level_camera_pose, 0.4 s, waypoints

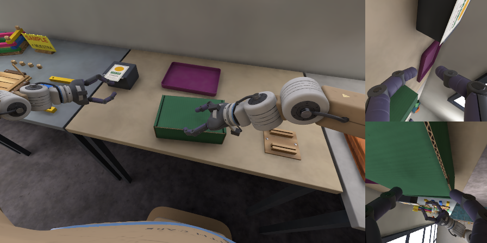R 35 425 332, -61 67 43, -48 12 -87, 71, tips 0 -44 146, 0 43 146. L -290 441 505, 69 38 61, -6 -82 57, 26, tips 0 22 146, 0 -21 147. Base. Head 13 52. Camera 525, 0 80 61, 100 0 0
R509606333439567543452512413071t500500500i500500500 L427610376569538561494418557026t500500500i500500500 B500500500 E500500

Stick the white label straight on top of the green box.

R509606333439567542452512413072t500499500i500501500 L416612385573529561508407535026
